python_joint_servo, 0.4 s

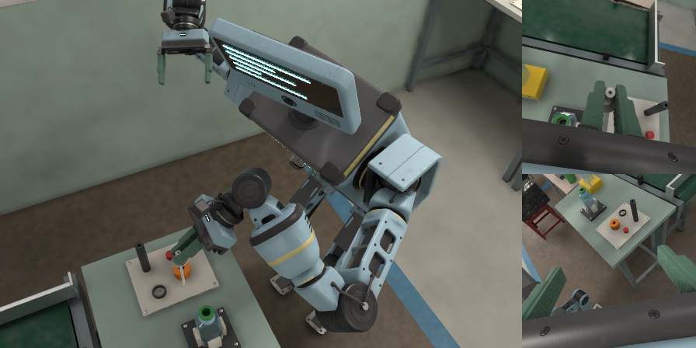R joints 61 88 39 133 -49 82 21, 316 -279 366, 52 60 -60, 68 -72 -13, 110. L joints 117 26 -48 112 -130 100 50, 596 96 281, 74 -21 -63, -27 -96 1, 12. Torso joints 271. Base. Camera 822 595 1109, -44 -50 -74, -76 65 1
right.servo_j([1.071, 1.533, 0.675, 2.318, -0.858, 1.424, 0.373])
right.gripper.move(0.110)
left.servo_j([2.040, 0.451, -0.843, 1.955, -2.267, 1.754, 0.867])
left.gripper.move(0.012)
torso.move(0.271)
base.move(0.000, 0.000, 0.000)

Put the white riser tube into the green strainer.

right.servo_j([1.071, 1.536, 0.675, 2.319, -0.857, 1.422, 0.374])
left.servo_j([2.014, 0.524, -0.806, 1.991, -2.234, 1.739, 0.833])
left.gripper.move(0.000)
